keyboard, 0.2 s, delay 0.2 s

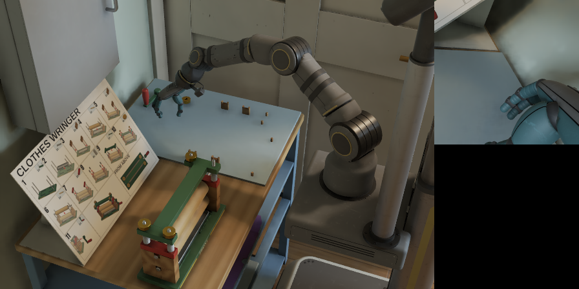R -158 1199 1549, 0 100 -1, -100 0 -2, 43, tips 12 11 104, 18 67 105, 3 67 106. Base. Camera 1249, -1 65 76, 100 1 0

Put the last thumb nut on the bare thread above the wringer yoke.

> a1 s2 x1 B 0 -10 0.0
